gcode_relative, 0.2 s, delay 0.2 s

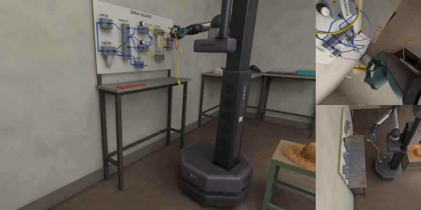R 373 132 1185, 9 92 39, 16 38 -91, 0, tips 16 35 107, 20 52 108, 7 44 66, -10 42 58, -21 41 53. Base. Camera -649 1198 996, 71 -66 -25, -68 -74 2

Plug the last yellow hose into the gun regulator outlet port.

G91 G1 X9.7 Y5.6 Z-30.2 A2.7 B7.0 C-0.5 S0.0
M100 (ring) 0.2 -0.3 1.6
